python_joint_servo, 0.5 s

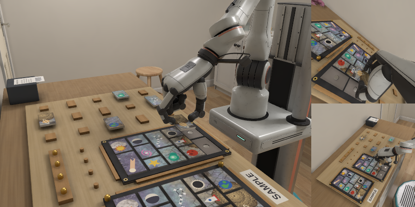R joints -30 -12 129 -49 40 48, 509 183 63, 5 -2 -100, 100 -4 6, 25, tips 24 34 155, 24 98 156, 9 63 93, -14 59 83, -31 58 75. Torso joints 380. Base. Camera 910 821 442, -41 -82 -39, -89 45 0
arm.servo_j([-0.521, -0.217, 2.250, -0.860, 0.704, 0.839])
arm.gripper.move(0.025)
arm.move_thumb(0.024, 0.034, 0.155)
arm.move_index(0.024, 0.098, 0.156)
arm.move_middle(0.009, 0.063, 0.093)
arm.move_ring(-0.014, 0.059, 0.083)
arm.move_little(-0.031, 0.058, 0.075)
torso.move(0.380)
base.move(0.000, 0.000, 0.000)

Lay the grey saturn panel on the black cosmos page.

arm.servo_j([-0.747, -0.142, 2.235, -1.057, 0.801, 1.144])
arm.gripper.move(0.009)
arm.move_thumb(0.024, 0.038, 0.154)
arm.move_index(0.024, 0.095, 0.155)
arm.move_middle(0.009, 0.062, 0.093)
arm.move_ring(-0.014, 0.058, 0.083)
arm.move_little(-0.030, 0.058, 0.076)
